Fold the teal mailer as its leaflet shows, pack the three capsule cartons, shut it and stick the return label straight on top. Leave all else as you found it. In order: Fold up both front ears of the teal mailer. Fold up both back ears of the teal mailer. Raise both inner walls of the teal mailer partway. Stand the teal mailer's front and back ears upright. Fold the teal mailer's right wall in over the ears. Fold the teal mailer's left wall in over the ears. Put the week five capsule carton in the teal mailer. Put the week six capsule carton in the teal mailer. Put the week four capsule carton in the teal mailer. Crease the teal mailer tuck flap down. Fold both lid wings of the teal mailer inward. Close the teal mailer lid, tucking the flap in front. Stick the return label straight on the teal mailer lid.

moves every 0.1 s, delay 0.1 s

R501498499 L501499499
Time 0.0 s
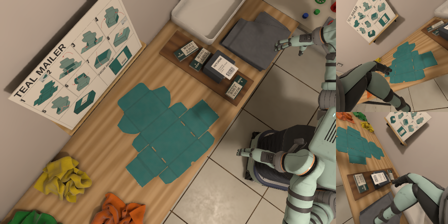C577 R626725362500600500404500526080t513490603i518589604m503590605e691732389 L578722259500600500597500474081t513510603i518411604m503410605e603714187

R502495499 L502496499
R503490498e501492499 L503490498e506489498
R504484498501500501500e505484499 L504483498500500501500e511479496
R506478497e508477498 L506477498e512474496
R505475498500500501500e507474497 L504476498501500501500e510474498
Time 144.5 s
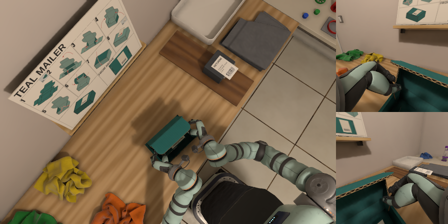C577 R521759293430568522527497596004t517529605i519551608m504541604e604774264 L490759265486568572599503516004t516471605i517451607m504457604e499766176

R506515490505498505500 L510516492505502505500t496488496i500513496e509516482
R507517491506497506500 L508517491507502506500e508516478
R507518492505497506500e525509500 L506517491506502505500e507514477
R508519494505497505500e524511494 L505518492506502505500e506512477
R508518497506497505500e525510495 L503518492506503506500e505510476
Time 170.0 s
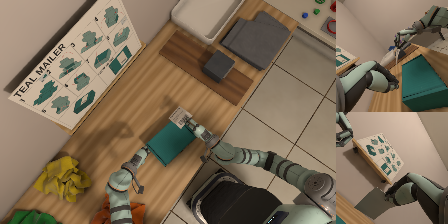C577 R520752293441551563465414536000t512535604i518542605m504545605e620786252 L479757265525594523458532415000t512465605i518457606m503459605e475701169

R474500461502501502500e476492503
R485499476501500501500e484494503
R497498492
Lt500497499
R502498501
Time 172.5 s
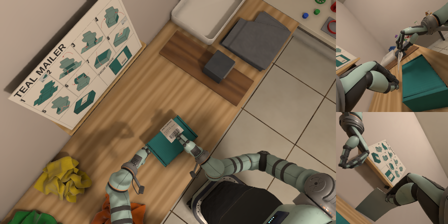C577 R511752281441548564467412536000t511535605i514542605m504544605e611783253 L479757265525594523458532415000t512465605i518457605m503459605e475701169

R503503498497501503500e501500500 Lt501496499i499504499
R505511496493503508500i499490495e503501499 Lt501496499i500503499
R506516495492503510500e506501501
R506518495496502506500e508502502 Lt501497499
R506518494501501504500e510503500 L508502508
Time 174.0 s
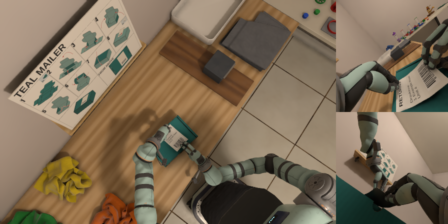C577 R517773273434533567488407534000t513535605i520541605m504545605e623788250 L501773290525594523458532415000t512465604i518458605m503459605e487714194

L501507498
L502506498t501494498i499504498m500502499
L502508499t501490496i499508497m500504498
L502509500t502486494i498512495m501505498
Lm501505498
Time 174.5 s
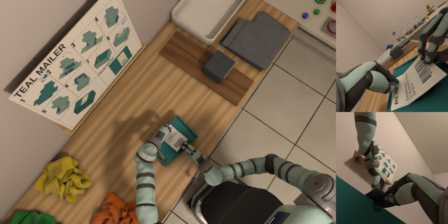C577 R517773273434533567488407534000t513535605i520541605m504545605e623787250 L501777290525594524458532415000t512462603i519458606m503459604e487717195

Lt502489496i497510496
Lt502489496
Rt504516493 Lt502488495i498511495
hold
hold
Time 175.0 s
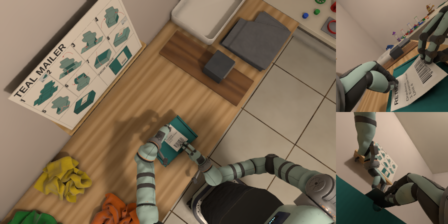C577 R517773273434533567488407534000t513535605i520541605m504545605e623788250 L501777291525594524458533415000t512461603i518457606m504459604e487717195

L498498495t502492497i497506497m500503500
L493490490
L483488481t502494498i497504498
L474492472t503488495i498510496m500505497
L474498471
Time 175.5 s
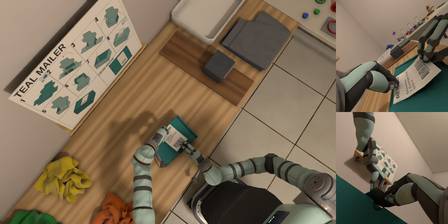C577 R517773273434534567487407534000t513535604i520542605m504545605e623788250 L495774285525594523458532415000t511461603i518459605m503459605e482714187

L478502475t503490495i498509496
L487505486t501499500i497501500m501501500
L496508495i498500500
L501508499t502499500i499499500
Ri497489495 L502506499t502502500i500498501m499500500
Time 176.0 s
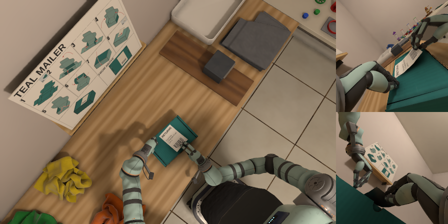C577 R517773273434533567487407534000t513535604i520542605m504545605e623788250 L487777277525594523458532415000t511461603i518461604m504459605e479716182

L502506499t501502500i501498501
Lt501501500
L501506500t502494498i500504499m500503500
Lt503489496i499508497m501504499
Ri494489495 Lm501504499
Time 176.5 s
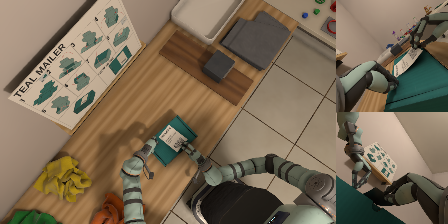C577 R518773273434533567488407534000t514534605i522540605m504545605e623788250 L487777277525594524458533415000t511461603i519460605m503458604e479716182

R499497501499500499500 Lt502492496i498505497
R498495502498500499500 Lt502493497
R498494503498500499500 Lt502492497
R498494503498500498500 Lt503490496i498506497m501505499
R498493502498500498500 Lm501504499
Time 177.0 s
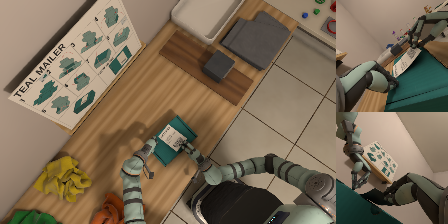C577 R517772274434536566486408536000t514534605i522539605m504545605e622787250 L487777277525594524458533415000t511460603i518462604m503459604e480716183

R498493502498500498500 Lt502495498i500502499m500503500
R498494502 Lt501501500i501498501m499500501
R498494502499500499500 Li501498501
R498494502498500498500i494489494m500495497 Li501499501
R498494502 Lt500502500
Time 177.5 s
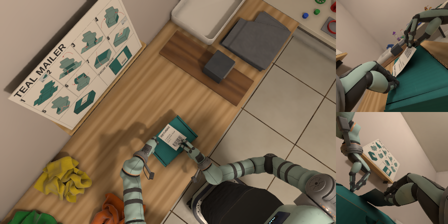C577 R516769275435540565483409539000t514534605i522539605m504545605e621787250 L487777277525594524458533415000t511460602i519461605m503458604e479716182

R498494502499499499500 Lm500500502
R497494503498500499500t504518493i496489495 Li501498501
R497495503498500498500 Lm499499502
R498495503
R498494503499500499500
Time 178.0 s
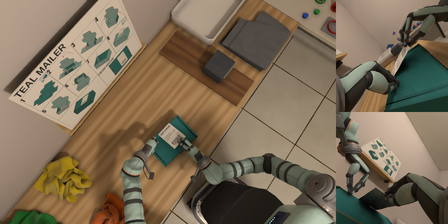C577 R514766276436544563480411542000t514534605i520540605m503544604e619786250 L487777277525594524458533415000t511461602i520460605m503458604e480716182

R497495503e495497504
R497495503499500499500e495497505 Lt500502500
R497496503
R497495503
R497495503
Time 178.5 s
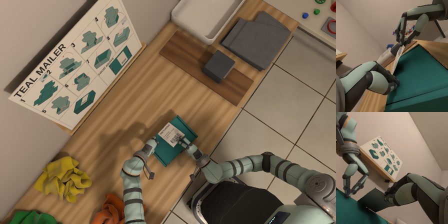C577 R513764278437546562479412543000t514534605i520540605m503544604e617785252 L487777277525594524458533415000t511461602i520460605m502458604e479716182

R497495503499500499500
R498495503
R498495503 Li501499500
R498495502
R498494501
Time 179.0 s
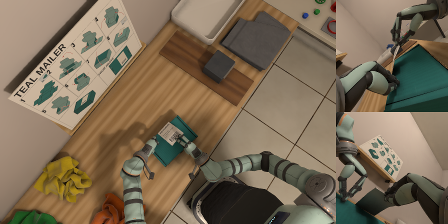C577 R512762280437547562478413544000t514534605i520540605m503544604e615784253 L487777277525594524458533415000t511461602i520460605m502458604e479716182

R499494501 Li501498501
R500494501
R500494500 Lt499501500
R501494499
R502494498 Li499501500
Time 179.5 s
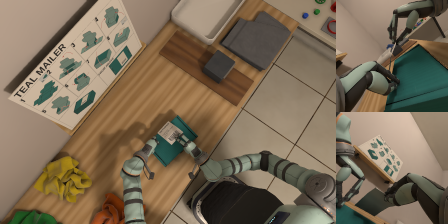C577 R511759280437547562478413544000t514534605i520540605m503544604e614784253 L487777277525594524458533415000t511462602i521458605m502459604e479716182

R502494498
R501496499
hold
R500499500
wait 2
Li499501500
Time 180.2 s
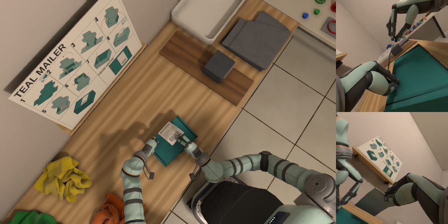C577 R512757279437547562478413544000t514534605i520540605m503544604e614784253 L487777277525594524458533415000t511462602i520459605m502459604e479716182

hold
R499500500
hold
Li500501500
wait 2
R502504498500503500500
R504509496500505501500
R504511495501505502500
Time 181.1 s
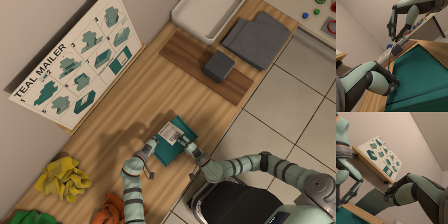C577 R512759279439547564480413545000t514534605i520540605m503544604e613785250 L487777277525594524458533415000t511462602i520459605m502459604e479716182

R504510495501504502500
R503505497
R501502500500501500500
hold
hold
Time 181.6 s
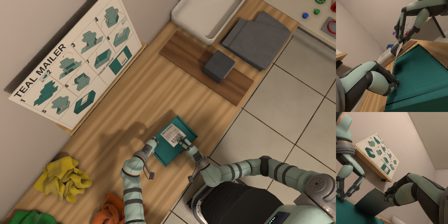C577 R514762277441545567484412545000t514534605i520540605m503544604e614786248 L487777277525594524458533415000t511462602i520459605m502458604e479716182

R502503497501500501500
R504507495502500502500 Li499501499
R504510495503500502500e507501502
R504512495503500502500e507501503 L500504500
R505513496503500502500 L504495503
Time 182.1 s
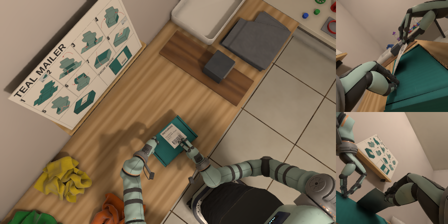C577 R515766275440541569486410542000t514534605i520540605m503544604e617787247 L487777277525594524458532415000t511462602i519459605m502458604e480716183

R504513496503500503500 L509486508
R504512496503500503500 L520486518500501500500
R506511496503500503500 L530493525
R505507497 L531499527500501500500i499502500
L525503523500501500500m501501500
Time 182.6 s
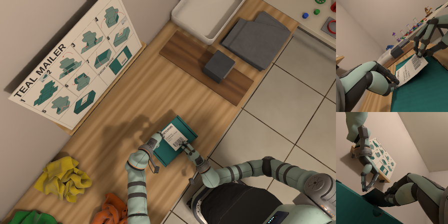C577 R517773273438534571491407537000t514534605i520540605m503544604e620788246 L495773284525594523457532416000t510462602i519459605m502457606e483714188

L514502512
L505500503t500499500m501501499
hold
Lt500499500
hold
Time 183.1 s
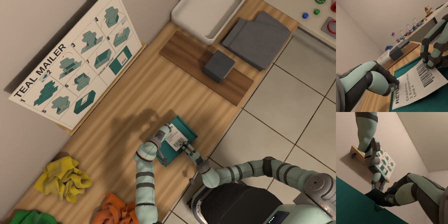C577 R517773273438534571491407537000t514534605i520540605m503544604e620788246 L501775290525594522456532416000t510463602i519460605m502457606e487715195

hold
hold
R502498500
hold
hold
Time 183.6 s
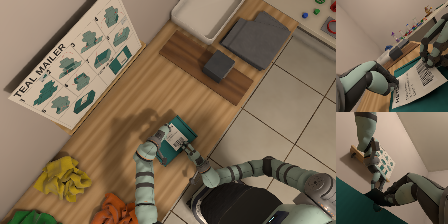C577 R518773273438534571491407537000t514534605i520540605m503544604e620788246 L501775290525594522456532416000t510463602i519460605m502457606e487715194

hold
L501503499
L501506499
L501506499m500502499
L501505499
L500506499
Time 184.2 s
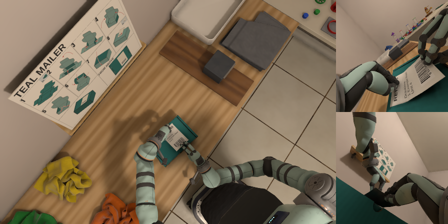C577 R518773273438534571491407537000t514534605i520540605m503544604e620788246 L502776291526594523456532416000t510463602i519460605m502458605e487717195

L500508498
L500508498
Rt503519492m501496498 Lm500501501
hold
hold
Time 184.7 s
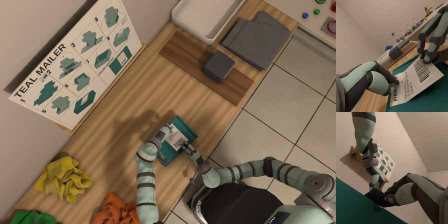C577 R518773273438534571491407537000t514534605i520541605m503544604e620788246 L502777291525594523456533416000t510463602i519460605m502458604e488718195

Rt501509496i497494497m500498499
R499498500t500499500i500499500m499500500
Ri500501500m500501500
R500499501t501498500i501501500m500502500
R499499501t501498500i500502501m500503500
